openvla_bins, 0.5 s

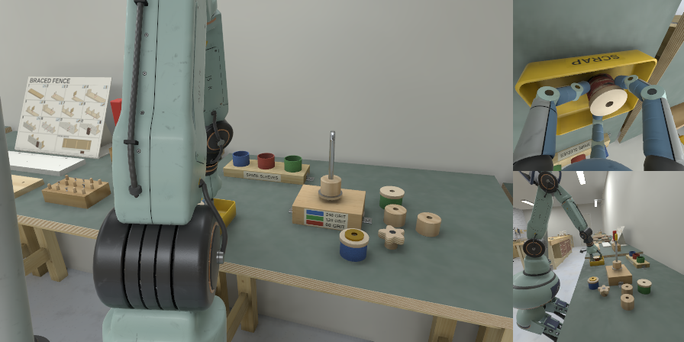R -147 102 855, -21 74 64, -60 -62 51, 47, tips 0 -23 146, 32 17 148, -32 16 148. Base. Camera 458, -5 -92 -40

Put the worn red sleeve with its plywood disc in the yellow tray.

128 128 128 128 128 128 112 128 128 131 145 135 130 111 135 130 128 128 128
